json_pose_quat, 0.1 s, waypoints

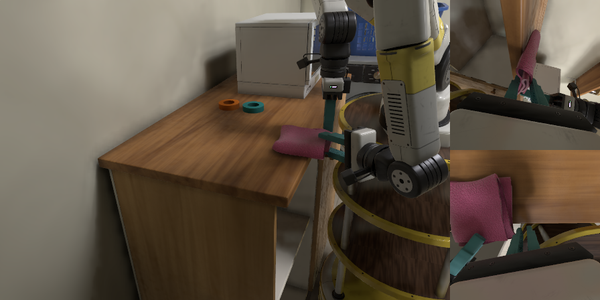R 292 234 928, 0 0 -100, 22 -98 0, 12. L 280 339 928, 73 -66 -17, 13 -12 98, 26. Camera 163 1135 1306, 40 -80 -45, -90 -42 -5
{"right": {"position": [0.292, 0.234, 0.928], "rotation": [0.000, -0.994, -0.110, 0.000], "gripper": 0.012}, "left": {"position": [0.280, 0.339, 0.928], "rotation": [0.587, 0.699, 0.313, 0.262], "gripper": 0.026}}

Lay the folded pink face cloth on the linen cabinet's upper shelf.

{"right": {"position": [0.292, 0.235, 0.926], "rotation": [0.002, -0.994, -0.111, 0.001]}, "left": {"position": [0.281, 0.338, 0.930], "rotation": [0.586, 0.700, 0.314, 0.261], "gripper": 0.025}}
